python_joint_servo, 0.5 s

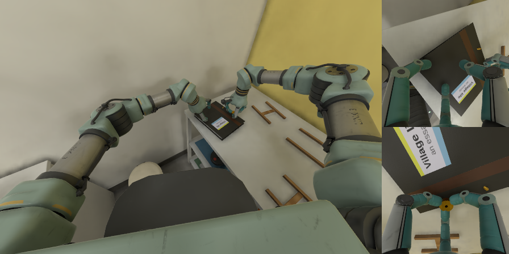R joints 95 40 -116 73 -103 82 -153, 582 -330 811, 0 0 -100, 94 -35 0, 17, tips 0 -15 131, 16 8 131, -15 8 131. L joints 75 1 -85 67 -128 67 -10, 605 -159 829, 27 -46 -85, 44 -73 53, 64, tips 0 40 146, 34 -20 147, -35 -20 146. Torso joints 311. Base. Head -8 51. Camera 103 -13 1340, 62 -9 -78, -14 -99 0
right.servo_j([1.652, 0.702, -2.031, 1.275, -1.795, 1.423, -2.670])
right.gripper.move(0.017)
right.move_thumb(0.000, -0.015, 0.131)
right.move_index(0.016, 0.008, 0.131)
right.move_middle(-0.015, 0.008, 0.131)
left.servo_j([1.315, 0.012, -1.477, 1.166, -2.234, 1.164, -0.182])
left.gripper.move(0.064)
left.move_thumb(0.000, 0.040, 0.146)
left.move_index(0.034, -0.020, 0.147)
left.move_middle(-0.035, -0.020, 0.146)
torso.move(0.311)
base.move(0.000, 0.000, 0.000)
head.move(-0.141, 0.889)

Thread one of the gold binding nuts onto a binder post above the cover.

right.servo_j([1.632, 0.696, -2.028, 1.253, -1.792, 1.409, -2.677])
right.gripper.move(0.002)
right.move_thumb(0.000, -0.005, 0.125)
right.move_index(-0.002, -0.001, 0.117)
right.move_middle(-0.001, 0.000, 0.122)
left.servo_j([1.300, 0.003, -1.479, 1.140, -2.231, 1.150, -0.195])
left.move_thumb(0.000, 0.040, 0.147)
left.move_index(0.035, -0.020, 0.147)
